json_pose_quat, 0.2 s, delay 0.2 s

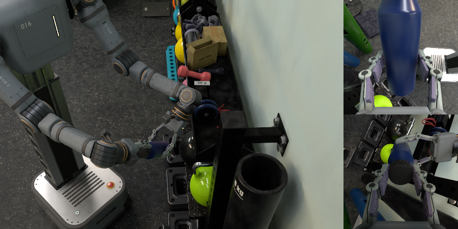R 555 32 996, -13 70 -71, 22 71 66, 43. L 541 120 915, -7 -72 -69, -99 -4 14, 60. Camera 1127 -434 1930, -47 51 -72, 73 68 0
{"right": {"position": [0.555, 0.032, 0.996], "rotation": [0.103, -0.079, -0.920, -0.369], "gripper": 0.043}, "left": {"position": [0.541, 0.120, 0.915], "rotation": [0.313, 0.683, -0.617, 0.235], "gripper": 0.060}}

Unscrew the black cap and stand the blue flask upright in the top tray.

{"right": {"position": [0.555, 0.031, 0.998], "rotation": [0.061, 0.029, -0.923, -0.378], "gripper": 0.034}, "left": {"position": [0.540, 0.121, 0.916], "rotation": [0.318, 0.679, -0.620, 0.231], "gripper": 0.050}}
